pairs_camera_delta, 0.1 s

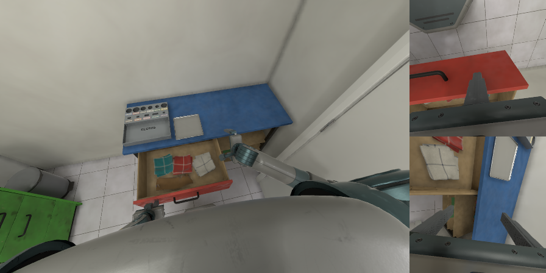R 131 33 820, -13 -16 98, -14 -97 -18, 128. L -269 375 812, -10 10 99, -98 17 -11, 0. Base. Head -12 58. Camera 1608, 0 -53 -85

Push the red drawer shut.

R: position x=+0 y=+0 z=+1 rotation rx=-0.1 ry=+0.0 rz=+0.0 | L: position x=-5 y=-20 z=+12 rotation rx=+2.0 ry=-0.4 rz=+0.3 | base forward=+0 left=+0 turn_left=+0.0
